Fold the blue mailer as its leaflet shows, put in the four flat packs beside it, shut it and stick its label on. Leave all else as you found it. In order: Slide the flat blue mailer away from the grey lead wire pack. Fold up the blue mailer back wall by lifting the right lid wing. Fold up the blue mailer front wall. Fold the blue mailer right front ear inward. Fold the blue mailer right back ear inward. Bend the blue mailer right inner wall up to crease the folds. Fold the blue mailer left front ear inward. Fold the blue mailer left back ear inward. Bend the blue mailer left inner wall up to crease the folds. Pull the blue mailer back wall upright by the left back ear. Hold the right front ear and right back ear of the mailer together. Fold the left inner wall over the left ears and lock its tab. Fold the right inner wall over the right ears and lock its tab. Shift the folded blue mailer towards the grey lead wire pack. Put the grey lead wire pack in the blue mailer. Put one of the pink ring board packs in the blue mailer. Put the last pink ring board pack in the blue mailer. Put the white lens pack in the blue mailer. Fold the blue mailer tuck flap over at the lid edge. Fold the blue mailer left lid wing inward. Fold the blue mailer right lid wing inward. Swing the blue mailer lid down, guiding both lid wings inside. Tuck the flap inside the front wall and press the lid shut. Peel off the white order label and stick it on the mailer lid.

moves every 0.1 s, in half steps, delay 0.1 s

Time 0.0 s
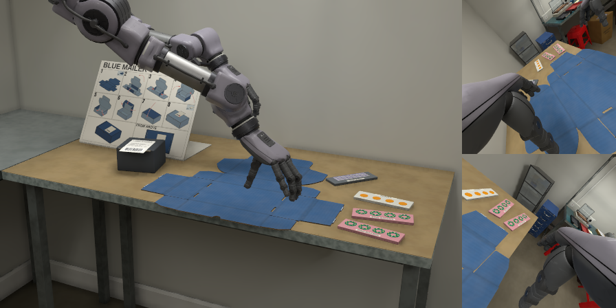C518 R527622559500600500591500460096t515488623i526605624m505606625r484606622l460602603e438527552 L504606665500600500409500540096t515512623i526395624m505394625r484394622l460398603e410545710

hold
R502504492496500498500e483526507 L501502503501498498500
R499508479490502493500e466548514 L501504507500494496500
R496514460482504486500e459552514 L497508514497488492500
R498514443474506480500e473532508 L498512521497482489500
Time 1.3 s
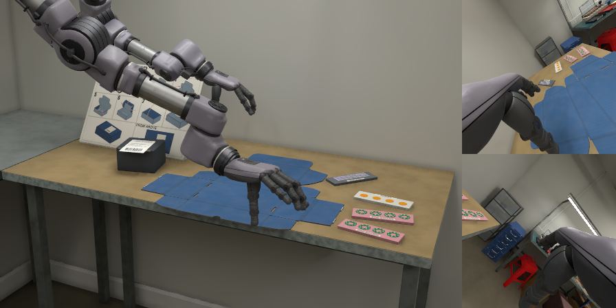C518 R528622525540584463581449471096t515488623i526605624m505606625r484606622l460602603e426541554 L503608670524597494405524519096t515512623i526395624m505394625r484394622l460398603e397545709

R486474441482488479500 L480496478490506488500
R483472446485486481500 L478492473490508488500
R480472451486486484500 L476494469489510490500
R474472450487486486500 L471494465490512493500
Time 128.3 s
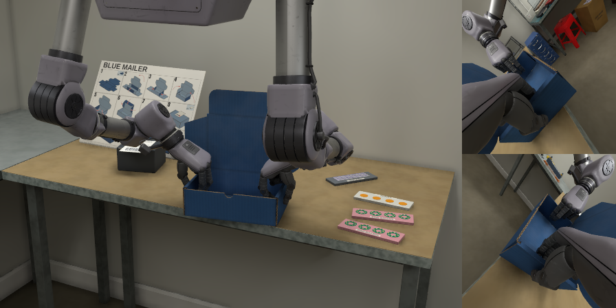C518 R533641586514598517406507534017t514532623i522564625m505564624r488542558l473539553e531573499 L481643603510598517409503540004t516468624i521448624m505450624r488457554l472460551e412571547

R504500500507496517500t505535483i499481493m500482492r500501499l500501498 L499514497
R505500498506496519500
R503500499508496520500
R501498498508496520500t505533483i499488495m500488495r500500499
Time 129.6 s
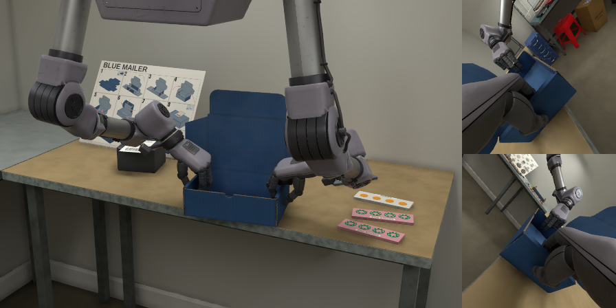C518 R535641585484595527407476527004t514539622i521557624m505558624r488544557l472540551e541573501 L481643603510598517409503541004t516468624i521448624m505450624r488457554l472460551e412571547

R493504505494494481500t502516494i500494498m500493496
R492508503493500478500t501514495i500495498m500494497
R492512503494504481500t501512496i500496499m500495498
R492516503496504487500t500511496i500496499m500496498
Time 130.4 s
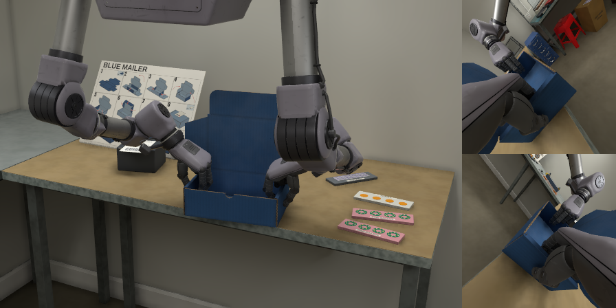C518 R535643586502598522403497526006t514536623i521557624m505557623r488543554l472540551e536573501 L481643603510598517409502541004t516468624i521448624m505450624r488457554l472460551e412571547

Rt502512496i500498499
R497528496m500499500
Rt502512496
hold
hold
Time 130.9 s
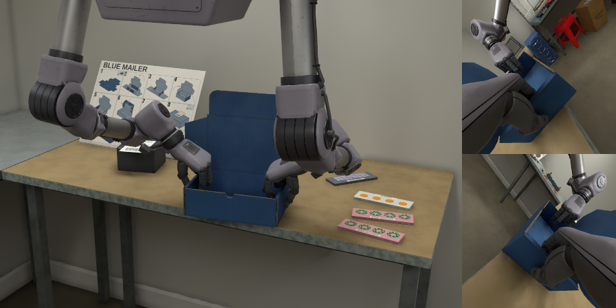C518 R535643587503597523403497525006t515535623i521556623m505556623r488543553l472540551e536573501 L481643603510598517409502541004t516468624i521448624m505451624r488457554l472460551e412571547

R497518496 L497508496
R498510495t502511497 L497502496t501485495m500505497
R497500496m500499500 L497496496
R498494499 L501490498
R501494507497504501500t502511497i500496499m500497499 L506490510498502499500t500486496i500504498
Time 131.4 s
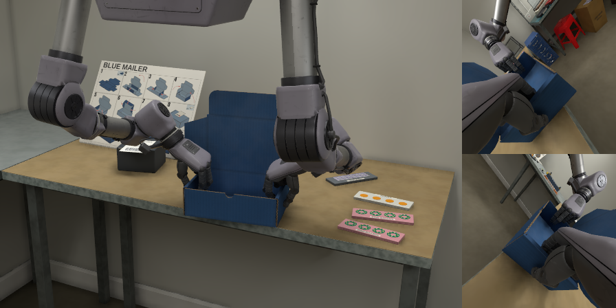C518 R535643586503598522403497526006t515536623i521557624m505557623r488543555l472540551e536574501 L481643603510598517409502541005t516468624i521447624m505450624r488457555l472460551e412571547

R506496519499506502500t501511497 L513496527500504500500
R511498531499508502500 L522500545500508500500m500506497
R515500540500510500500 L526500559500510500500
R517500545500512500500 L529498565500510500500t500486496
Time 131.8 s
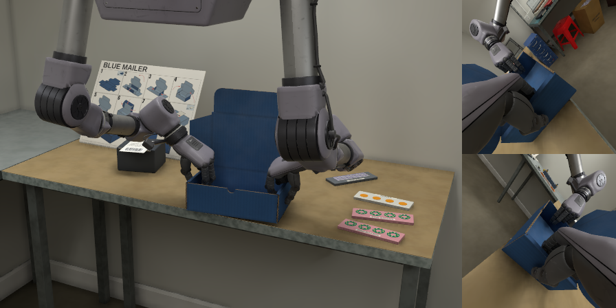C518 R537642590503598521405497530006t515536624i521556624m505557623r488543555l472540551e537574504 L484642609511598516410502544005t516468624i521447624m505450624r488457555l472460551e414573552

R516500547500512500500 L529498565500512500500
R516500547500512500500 L531500566500512500500
R517500545502510501500 L530500563500512500500
R513500536502508501500 L525498551500508500500
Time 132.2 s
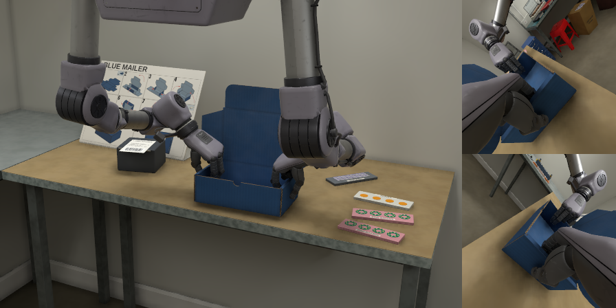C518 R540642599505598520407497537006t515536624i521556624m505557623r488543555l472540551e539575511 L489642622512598515414502551005t516468624i521447624m505450624r488457555l472460551e420576566

R508502527500508500500 L519500537500506500500
R503504515 L510504519
R502506505 L505506507
R498506499 L503506499
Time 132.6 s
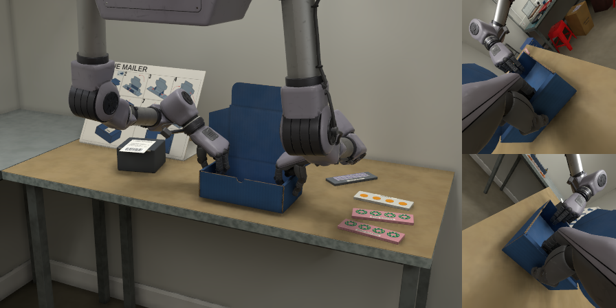C518 R542642604506598520409497541006t515536624i521556624m505557623r488543555l472540551e540575515 L492642628512598515416502554005t516468624i521447624m505450624r488457555l472460551e425576575

hold
hold
hold
L503508499
L503516499t500488496i500503499
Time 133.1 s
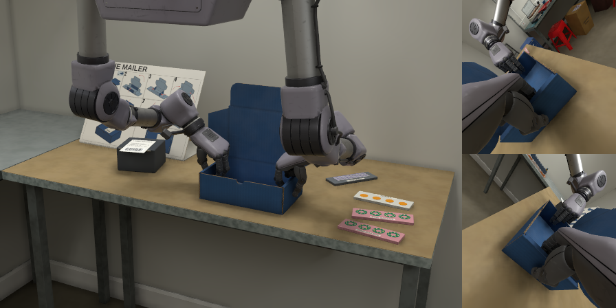C518 R542643604506598520409497541006t515536624i521556624m505557623r488543555l472540551e540575515 L492643628512598515416502554005t516468624i521447624m505450624r488457555l472460551e425576575

L501522498m500505497
Rt502512496 L501526498t500488497m500504498
hold
L499524497m500503499
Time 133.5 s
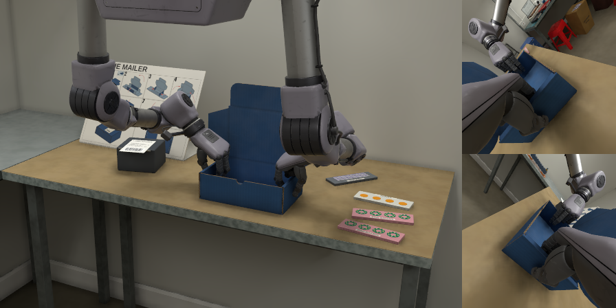C518 R542643604506598520409497541006t515536624i521556624m505557623r488543555l472540551e540575515 L492644629513598516416502554005t516470624i521448624m505451623r488457553l472460551e425576575

Rm500497499
hold
L498522499496500500500t500487497i500501500
hold
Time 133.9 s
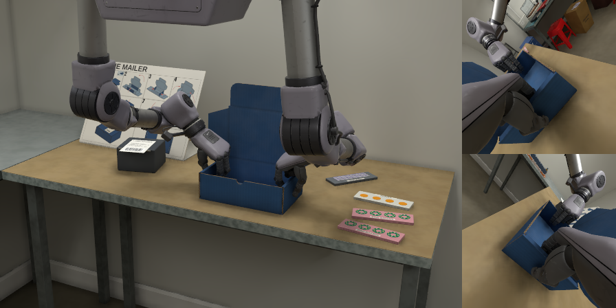C518 R542643604506598520409497541006t515536624i521556624m505557624r488543555l472540551e540575515 L493644629513598517416502555005t516470624i521449624m505452623r488457553l472460551e425576575

hold
L496524500
L493526501
L491528500
L490530502m500502499
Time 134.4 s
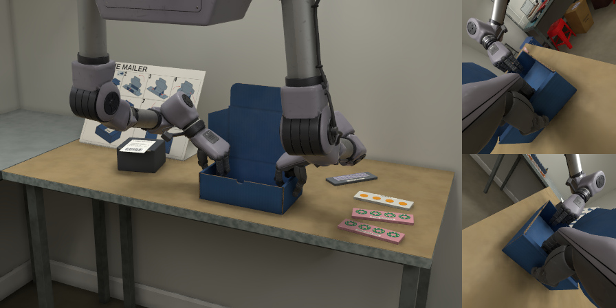C518 R542643604506598520409497541006t515536624i521556624m505557624r488543555l472540551e540575515 L493644629513598517416502555005t516470624i521449624m505452623r488457553l472460551e425576575

L491530500
hold
hold
hold
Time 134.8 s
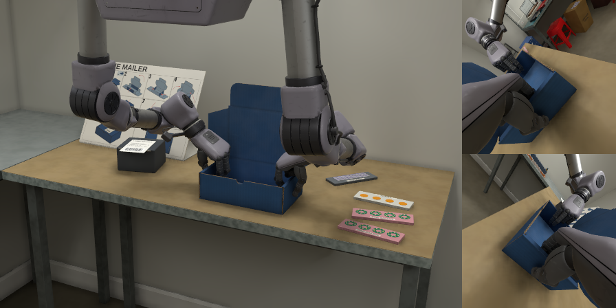C518 R542643604506598520409497541006t515536624i521557624m505557624r488543555l472540551e540575515 L493644629513598517416501555005t516470624i521449624m505451623r488457553l472460551e425576575

hold
hold
R498500499t502508498i500497499 L491508500t500491498r500500502
R498496499t500502500i500499500m500499500 L491486500t500497500i500501500m500501500r500500501
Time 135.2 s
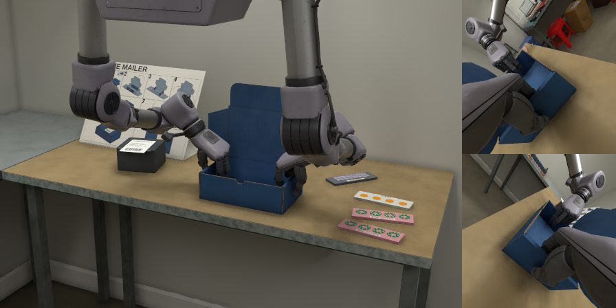C518 R542643604506598520409497541006t515536624i521557624m505557624r488543555l472540551e540575515 L493644629512598518416501555005t516470624i521449624m505451624r488457553l472460551e425576574

R499476502t500499500i500501500m500501500 L491468500491498500500t500501500i500501500m500501500r500500499
R503450504 L495450502494494499500t500502500i500500499m500500499r500500499
R516422504t500499499m500500499 L496430500495492502500t500502500
R530408498499504502500t500498500i500500499m500500499 L489416494494490503500t500502500i500499500m500500499
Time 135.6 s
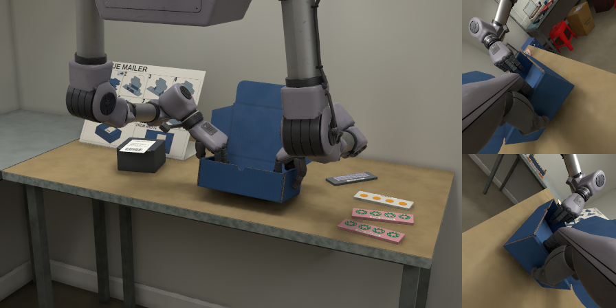C518 R542636605506598520409497541009t515536624i522559625m505559625r488543556l472540551e540575514 L491637629511598514415502553008t516471625i521447624m505449625r488457553l472460551e423576575

R559434479496514503500t500496500i500502499m500501499 L474424477493490505500t500504500i500498500m500499499
R588470460493524505500t500492500i500505499m500504498r500499503l500499503 L453440460493490505500t500506500i501493500m500494498r500503503l500501503
R608498444489528503500t500489501i500504499m500501497r500499505l500499504 L433466442493490505500t500508500i501492498m500489497r500502506l500501504
R621512446488530501500t500487501i500496498m500490496r500499505l500499504 L422480437493490505500t499509499i501496496m500491494r500503511l500501504
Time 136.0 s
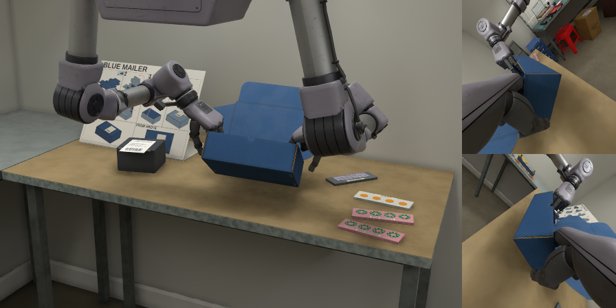C518 R551624601504598518413494549036t515532623i523580627m505584628r488543556l472540551e550573509 L488623624509599511412503547029t516475625i523429628m505433629r488457554l472460551e417575570

R497500505501500503500t500487501i499490499m500483496r500499505l500499505 L500498504499502497500t499499500i499510497m500504494r500502508l500501505
Rt500487500i499493498m500485495r500499505 Lt499495500i499515498m500508496r500501506
Rt500488500i500498499m500490496r500499504l500499504 Lt500493500i498517499m500511497r500499503l500501504
Rt500490500i500504500m500495497r500499503 Lt500495500i499516499m500510499r500499502l500501502
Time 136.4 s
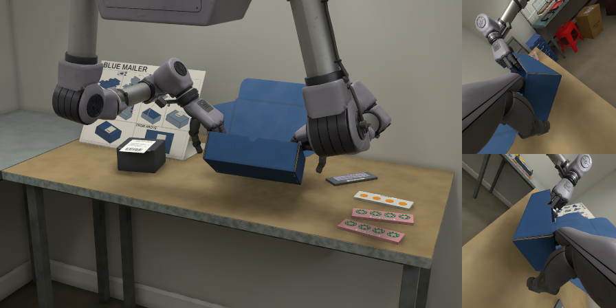C518 R552623600503599516414494551055t515515624i524582624m505587624r489541564l473538558e552572507 L487621622505599511410500544036t515477625i523424625m505427624r489461564l473461558e418575568

Ri500504501 L495502502t500497500i498517498m500510499
Rm500492499 Li499517498m500510499
Ri500501501 Li499516497
Rm500489500 L495504502500500500500t500499500i499516497m500508499
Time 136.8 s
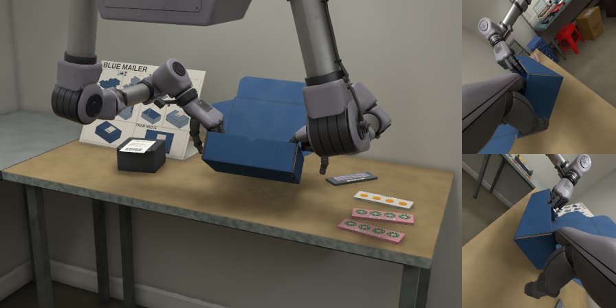C518 R552623600503599516414494551068t515507625i524588625m505591624r489540566l473538560e552572507 L487621622507599510411502545027t515473625i523430626m505432625r489460566l473462559e417575568

Rm500488500 L493504501i499516496m500508499
R507502499502500501500t500502500m500496501 L493506501t500502500i499513496m500504499
R506510497503498499500t501504500i500499500m500498501 L492514503502500501500i499512496
R505518496503498499500m500499501 L490524506503500499500m500502498
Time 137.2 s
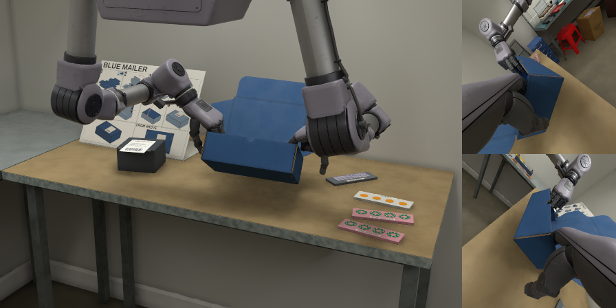C518 R552623600503599516414494551069t515507624i524590625m505593625r489540566l473538560e552572508 L487621622508599510410503544025t515473625i522432626m505434625r489460566l473462559e417575568

R500528496504496497500t500501500i500497500 L490536511505500498500
R497536496505494498500t500504500i500494501m500494500r500500499l500500499 L489542512506498497500m500501499
R498538495505492498500t500509500i499491501m500491500r500500497l500500497 L491544513506498497500
R498538495505492498500t501512499i499490501m500490499 L492542511505498498500i499511497m500501500
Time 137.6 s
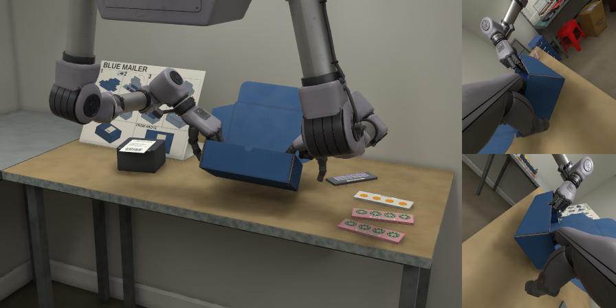C518 R551629599505598518412495548066t515511625i525591625m505594626r489540565l473538559e549573508 L487628624511599513410504543028t515475625i522432625m505433624r489460566l473462559e416575568

R498534495505494498500r500500497 L492540511507498499500
R499532497505494498500r500500497l500500498 L491536509507500499500i499512496
R502532496504494497500l500500498 L490534506505500498500
R504532500502494496500t499490501i499494500m500494500r500500502l500500502 L492532507505498498500
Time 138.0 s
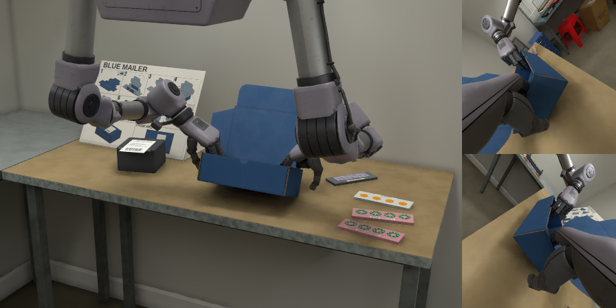C518 R549635599506597522410495544053t516522624i524588625m505590625r489540561l473538556e547573508 L486635625512598517410504543029t515475625i522431625m505431625r489460566l473462559e416575568

R505528503501496498500i499492500m500491500r500500505l500500504 L492528507505498498500
R504526500501496498500i499491500m500489501 L491524504
R506524501i499490500m500488500r500500503l500500502 L492520503503500499500
R506518501501498498500i499489500m500487500 L493516505
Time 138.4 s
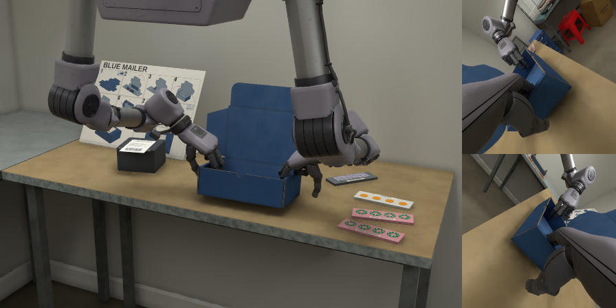C518 R549640599506597523409496541062t515512625i524588625m505589626r489540565l473538559e546574510 L486640626514597519409505542029t515475625i522431625m505430625r489460566l473462559e416575567

R506514501501498498500i499488500m500486499 L494512503502500501500
Ri499487500m500485499 L493510505
Ri499486499m500484498
Ri499486499m500483498r500501502
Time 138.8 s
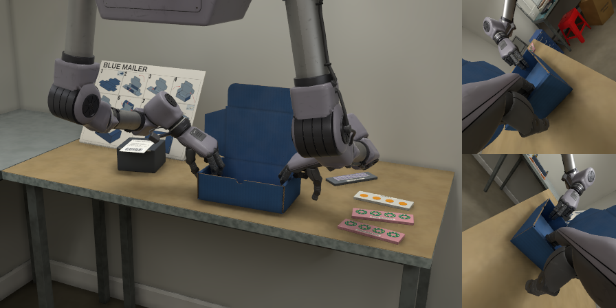C518 R549641600505597525408495540061t515512625i524587625m505588626r489539565l473538560e545574510 L486641626515597520409505542029t515475625i523430625m505430625r489460566l473462559e416575567

Ri499485499m500483497 Li499513496m500504499r500501501
Ri499485499m500482497
R507506499497500496500i499484499m500481497 Lm500505499
Ri498483499r500502503 Li499514496r500500501
Ri498483498m500480496
R502504501i498482498m500479496 L495504504t500503500i499511497m500502499
R487502507m500479495 L499504502
R471500512i498482498m500479495 L504502500
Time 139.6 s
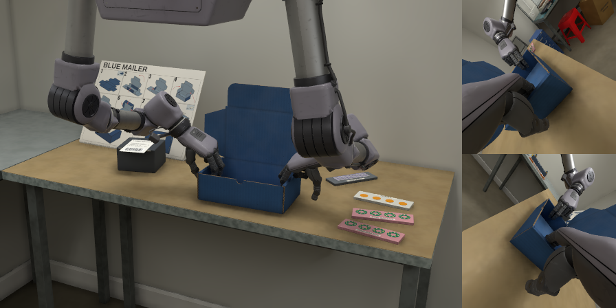C518 R549641600505597525409495540059t515512625i524585625m505586626r489539565l473538560e545574510 L486641626515597521409505542030t515475625i523430625m505430626r489460566l473462559e416575567

R462500516i499484498m500481495 L508502497i499509497m500501499
R461500514m500482495r500504506 L511500497i500504499m500498501
R478500507 Li501493502m500497501
Ri501509501m500503501r500501500 Li501490503r500500499
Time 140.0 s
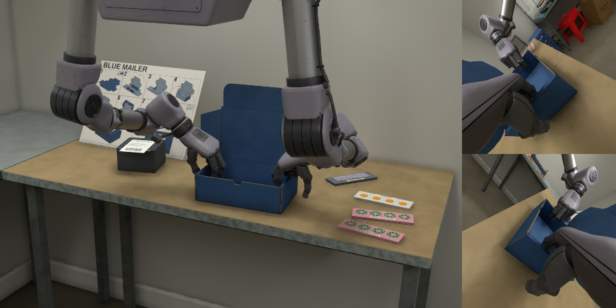C518 R542641603506597524409496541042t515512625i522569624m505568622r489541567l473538560e540575512 L487641626514597520409504542027t515478625i522440622m505432625r489460567l473462559e417575567

Ri501514502m500514504r500499498 Li501490502
Rm500516504 Lm500499500
Ri501507500
Rr500499499
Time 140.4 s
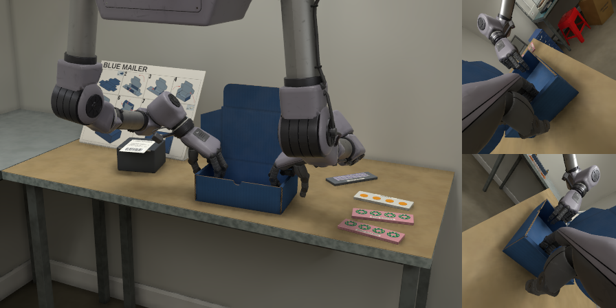C518 R541641603507597524408497540052t515512625i523580625m505577625r489541567l473538560e539575513 L487641626514597520409504542033t515478625i523430625m505429625r489460566l473462559e417575567

R499492502i500501500m500502500 L500492500t500502500i500498500m500498500
R499470506t500496500i500504500m500504500 L499472502497498501500t500506500i501494500m500495500
R506444510500502500500t500495500i500505500m500506500 L495448502496496503500t500509500i501491500m500491500
R519420510499506502500 L491424500494496503500t500511500i501489500m500489500
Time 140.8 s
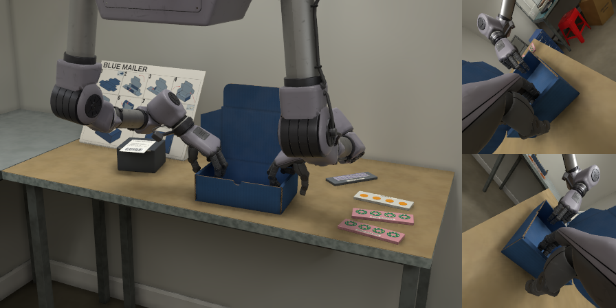C518 R541638603507597524408497540057t515511625i524583625m505582625r489540566l473538560e539575512 L487639626514597520409504541038t515479625i523427625m505427626r489460566l473462559e417575567

R543418500495516504500 L480416487491496504500t500511500i501489500m500489500
R575450481492530507500 L459432465491494504500m500492500
R600486464489540508500 L442456443491494504500
R610506454488544510500 L433474429491494504500
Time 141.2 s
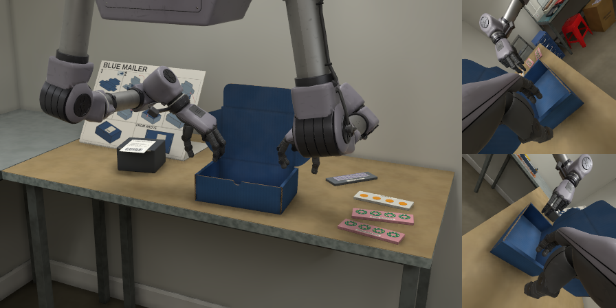C518 R547625604507597521412496547065t515507625i524587625m505587625r489540566l473538560e548573509 L484625624511598516408504539060t515491625i524415625m505415626r489460566l473462559e409574565

R611512465489544508500 L432480428491494504500
R609518494489544508500 L429482429491494504500
R606524526489546508500 L427484428490494506500
R594530558489546508500 L428484431490494506500
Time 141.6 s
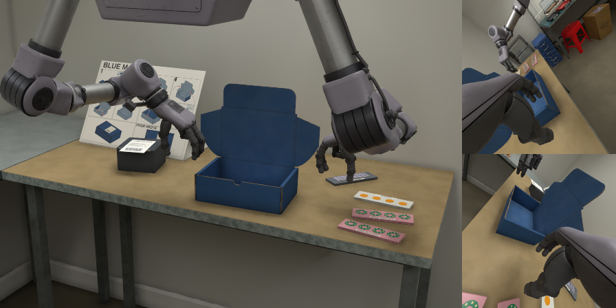C518 R570626596505599511431496572066t515507625i524587625m505587625r489540566l473538560e564567502 L470619610507599511406503534066t515493625i524413625m505413626r489460566l473462559e391566557

R582532572488542505500 L429484429491494504500
R559526565491534504500 L429484429491494504500
R539518543494522503500 L435484434491496504500
R518510521497510501500 L449488446492496503500
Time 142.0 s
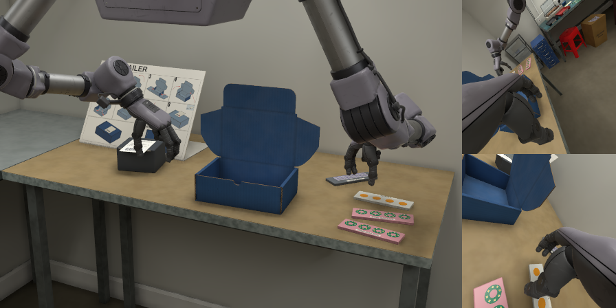C518 R589632608501600501458499591066t515507625i524587625m505587625r489540566l473538560e569567517 L454615593503600504404502529066t515493625i524413625m505413626r489460566l473462559e372551552

L467492464495498502500
L482496482
hold
hold
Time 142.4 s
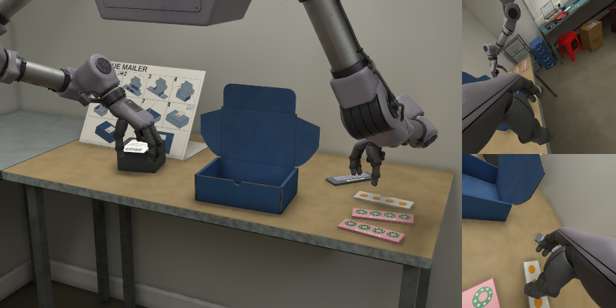C518 R592633611500600500462500593066t515507625i524587625m505587625r489540566l473538560e569567521 L446613585501600500404501527066t515493625i524413625m505413626r489460566l473462559e362540552

hold
hold
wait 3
B502501500
B511504501
